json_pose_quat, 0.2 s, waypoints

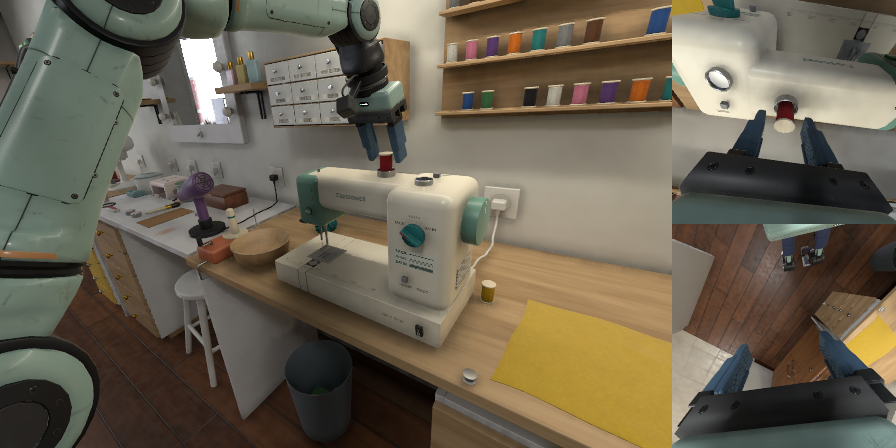R 270 -170 452, 0 0 -100, 0 100 0, 94. L 350 563 314, 28 23 -93, -64 77 0, 50. Camera 183 -5 422, 10 92 -39, 99 -14 -9
{"right": {"position": [0.270, -0.170, 0.452], "rotation": [0.000, 0.000, -1.000, 0.000], "gripper": 0.094}, "left": {"position": [0.350, 0.563, 0.314], "rotation": [0.171, -0.336, 0.924, 0.061], "gripper": 0.050}}

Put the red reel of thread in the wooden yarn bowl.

{"left": {"position": [0.350, 0.563, 0.305]}}
